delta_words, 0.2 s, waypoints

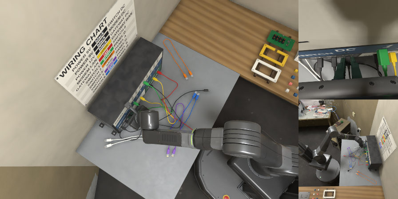R -100 1046 241, -42 87 26, 52 0 85, 12. Base. Camera 1878, -1 95 30, 100 1 0

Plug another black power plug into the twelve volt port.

R right 2 up 2 near 1 tipaway 0 open 11 B500500500
